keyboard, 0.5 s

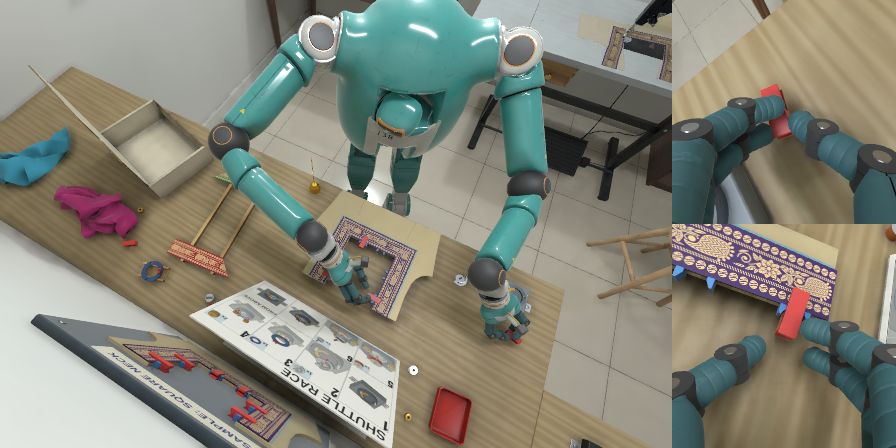R 76 817 172, 55 75 -37, -18 -32 -93, 24, tips 0 -21 145, 12 19 146, -12 21 147. L 437 810 65, 50 74 -45, -85 31 -42, 5, tips 0 12 145, 12 -8 145, -12 -14 147. Base. Camera 858, 0 91 41, 100 0 0

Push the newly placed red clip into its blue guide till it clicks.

R> a9 f4 s5 i11 e10 j8 index 0 1 1 L> x5
